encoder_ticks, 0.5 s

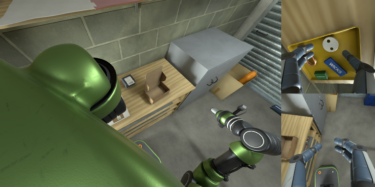R joints -6 8 139 37 -101 104, 529 -118 410, 64 0 -77, 0 -100 0, 32, tips 0 -25 145, 12 24 146, -12 24 147. L joints 84 26 59 -19 -110 -33, 106 738 64, 6 16 -99, -61 -78 -16, 74, tips 0 46 146, 12 -45 146, -12 -46 147. Torso joints 758. Base. Head 46 57. Camera 81 52 930, 38 39 -84, 72 -70 0
1981,2138,3635,2467,895,3228,32,0,-25,145,12,24,146,-12,24,147,3006,2348,2720,1835,798,1668,74,0,46,146,12,-45,146,-12,-46,147,758,0,0,2048,2569,2701

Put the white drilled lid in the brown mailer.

1983,2138,3635,2468,895,3227,32,0,-25,145,12,24,146,-12,24,147,3004,2515,2328,1860,903,1763,71,0,44,146,12,-44,146,-12,-44,147,758,0,0,2048,2567,2700
